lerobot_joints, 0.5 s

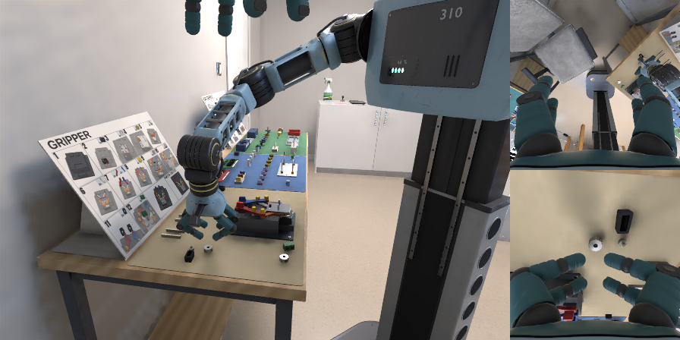R joints 61 31 -87 73 -113 84 -99, 489 -215 30, -12 -17 -98, 80 -60 1, 21, tips 19 -18 109, 19 18 109, -19 18 109, -19 -18 109. L joints 113 10 -92 49 -74 106 -49, 563 87 448, 0 0 -100, 0 -100 0, 112, tips 19 66 131, 19 -66 131, -19 -66 131, -19 66 131. Torso joints 784. Base. Camera 695 350 401, -47 -82 -33, -87 50 0
{"right_j1.pos": 61.1, "right_j2.pos": 31.4, "right_j3.pos": -86.6, "right_j4.pos": 72.7, "right_j5.pos": -113.2, "right_j6.pos": 83.6, "right_j7.pos": -98.8, "right_grip.pos": 18, "right_thumb_x.pos": 18.6, "right_thumb_y.pos": -18.5, "right_thumb_z.pos": 109.5, "right_index_x.pos": 18.6, "right_index_y.pos": 18.2, "right_index_z.pos": 109.2, "right_middle_x.pos": -18.6, "right_middle_y.pos": 18.1, "right_middle_z.pos": 108.9, "right_ring_x.pos": -18.6, "right_ring_y.pos": -18.3, "right_ring_z.pos": 109.1, "left_j1.pos": 113.1, "left_j2.pos": 10.2, "left_j3.pos": -91.8, "left_j4.pos": 49.3, "left_j5.pos": -73.9, "left_j6.pos": 106.4, "left_j7.pos": -49.0, "left_grip.pos": 100, "left_thumb_x.pos": 18.6, "left_thumb_y.pos": 66.1, "left_thumb_z.pos": 131.0, "left_index_x.pos": 18.6, "left_index_y.pos": -66.1, "left_index_z.pos": 131.0, "left_middle_x.pos": -18.6, "left_middle_y.pos": -66.1, "left_middle_z.pos": 131.0, "left_ring_x.pos": -18.6, "left_ring_y.pos": 66.2, "left_ring_z.pos": 131.0, "t1.pos": 784.0, "forward.pos": 0.0, "left.pos": 0.0, "turn_left.pos": 0.0}

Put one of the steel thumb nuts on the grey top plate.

{"right_j1.pos": 59.4, "right_j2.pos": 29.5, "right_j3.pos": -87.3, "right_j4.pos": 68.5, "right_j5.pos": -113.9, "right_j6.pos": 80.8, "right_j7.pos": -100.1, "right_grip.pos": 13, "right_thumb_x.pos": 18.6, "right_thumb_y.pos": -13.5, "right_thumb_z.pos": 109.5, "right_index_x.pos": 18.6, "right_index_y.pos": 13.2, "right_index_z.pos": 109.2, "right_middle_x.pos": -18.6, "right_middle_y.pos": 13.1, "right_middle_z.pos": 108.9, "right_ring_x.pos": -18.6, "right_ring_y.pos": -13.3, "right_ring_z.pos": 109.1, "left_j1.pos": 113.1, "left_j2.pos": 10.2, "left_j3.pos": -91.8, "left_j4.pos": 49.3, "left_j5.pos": -73.9, "left_j6.pos": 106.4, "left_j7.pos": -48.9, "left_grip.pos": 100, "left_thumb_x.pos": 18.6, "left_thumb_y.pos": 66.1, "left_thumb_z.pos": 131.0, "left_index_x.pos": 18.6, "left_index_y.pos": -66.1, "left_index_z.pos": 131.0, "left_middle_x.pos": -18.6, "left_middle_y.pos": -66.1, "left_middle_z.pos": 131.0, "left_ring_x.pos": -18.6, "left_ring_y.pos": 66.2, "left_ring_z.pos": 131.0, "t1.pos": 784.0, "forward.pos": 0.1, "left.pos": 0.0, "turn_left.pos": 0.0}
